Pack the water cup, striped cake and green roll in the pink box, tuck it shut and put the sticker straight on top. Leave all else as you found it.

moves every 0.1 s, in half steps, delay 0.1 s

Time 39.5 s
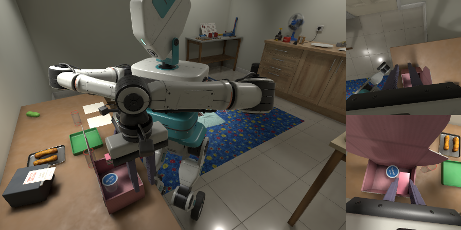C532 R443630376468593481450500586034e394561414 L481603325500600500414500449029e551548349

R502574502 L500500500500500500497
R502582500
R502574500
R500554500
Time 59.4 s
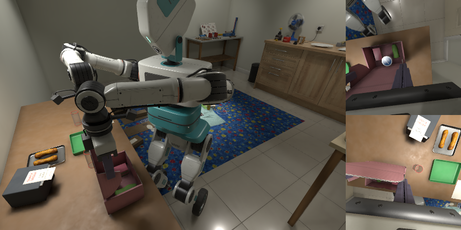C532 R430612380497600498453501588001e394546446 L453612341497600498554500416001e527548361

R533524521482506531500 L536524513482492531500
R534534523481502535500 L540534514479496535500
R536542525479502537500 L542544514479498537500
R534550523479502537500 L540552514479498535500
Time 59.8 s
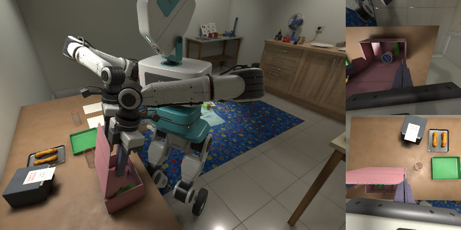C532 R438617383469593481461505592001e404537442 L460617345469593481561504421001e559546357

R528554522481500535500 L535556511481498533512
R521558518483500533500 L527558507482498531500
R516554513486502530500 L521554506485498528521
R508534510493502515500 L512534502493498513500
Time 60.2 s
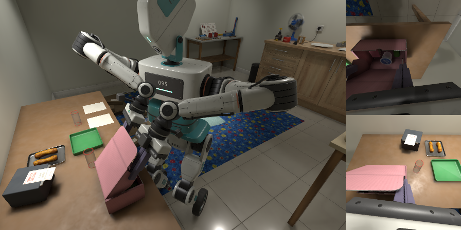C532 R444627387445576467459509591001e424536429 L466628349444576467559509420007e575556356

L500508500500500502500
hold
L504496503
R500508502 L520478512
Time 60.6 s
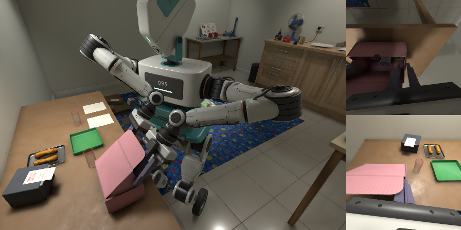C532 R444629387441572464458510590001e426537428 L467630349441574466559510420022e576557356

L533460510500500500504
L532468480502504502500
L522486447505510505513
L501496431509516508500
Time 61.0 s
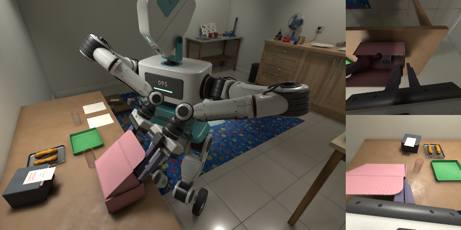C532 R444629387441572464458510590001e426537428 L473624347440573468557511418022e588558360

L483498430510520510519
L473496438508520512500
L469496449508520512510
L465498461508524510500
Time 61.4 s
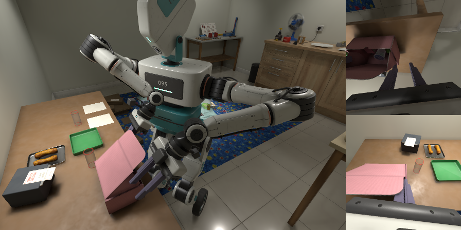C532 R444629387441572464458510590001e426537428 L470623334432571481545520413042e589561360

L457498469509526508512
L446500484509532506500
L435500500511536506515
L427502521514540503500
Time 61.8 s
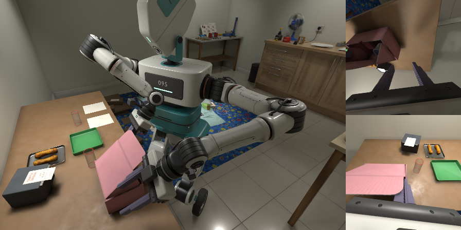C532 R444630387441572465458510590001e426537428 L459623327426567504522530407074e575570353

L423506540515544497513
L423508561516544491500
L431510574519542487503
L439510582519540483500
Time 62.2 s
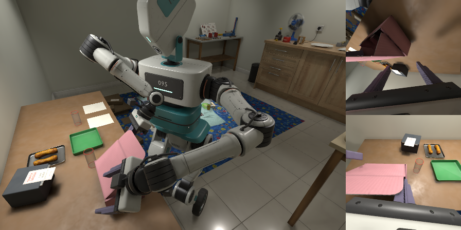C532 R444630387441572465458510590001e426537428 L442624338435567536493542410095e548576350

L449510586520538481500
L457510583519534483500
L468510573519526485500
L484504542512514490500
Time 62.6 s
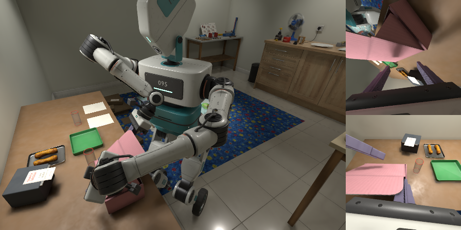C532 R444630387441572465458510590001e426537428 L433626354455566560477556420095e527578355

L496502511
L500500498
hold
hold
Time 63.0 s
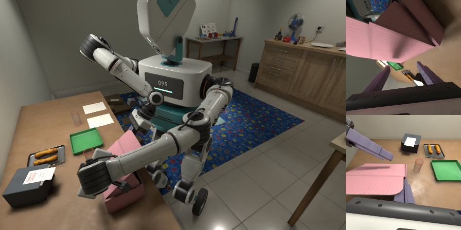C532 R444630387441572465458510590001e426537428 L431626360462565566474561425095e518580358

hold
hold
L498500498
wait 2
L500504502
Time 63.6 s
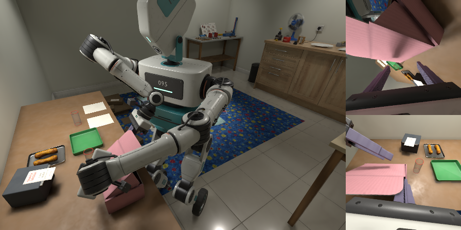C532 R444630387441573465458510590001e426537428 L431626360462565566474561425095e518579358

L501516515
R499506504503502496512 L505528525500502500500
L510526524e529502487
R499506504505500497521e500500502 L511518516
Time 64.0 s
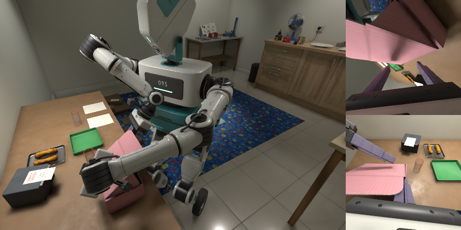C532 R444630387441572464459510590001e426537428 L431629363462565566474561425095e521581357

L506508509
L503504505
hold
R502496500500500500500
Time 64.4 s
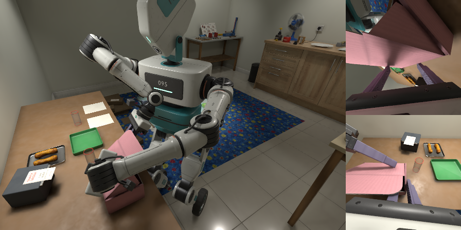C532 R444630388442574466459509591021e425536428 L433632365462565566474561425095e524580355

R517478509
R537460521502500498506
R557460533511498486500
R573470534522496472513
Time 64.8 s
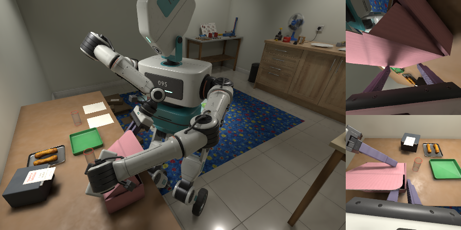C532 R448626390442574466459509591021e427534429 L433632365462565566474561425095e524580355

R582462506530494461500
R589446472535492456507
R571434447533492455500
R545430435527492456500
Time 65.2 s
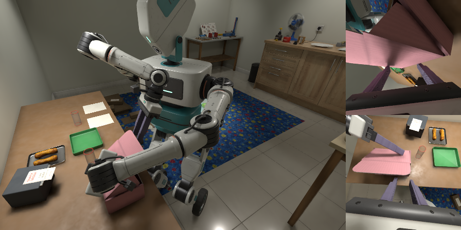C532 R466616391466592481456502590042e421535431 L433632365462565566474561425095e524580355

R507438432522492457500
R480454437519492463500
R477498459510494480500
R490538486500498498500
